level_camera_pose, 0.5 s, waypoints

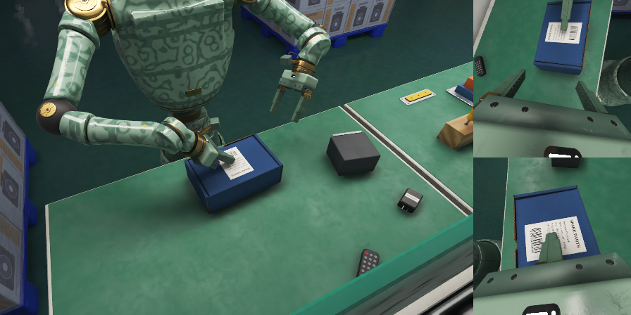R -28 641 590, 67 70 25, 46 -13 -88, 0. L 135 556 696, -38 76 -52, -45 34 82, 100. Base. Camera 1536, -1 73 68, 100 1 0
R493660398567570525546487412000 L534639424462576448455534582100 B500500500

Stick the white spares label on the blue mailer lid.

R489661405567570525546487412000 L534639424462576448455534583100
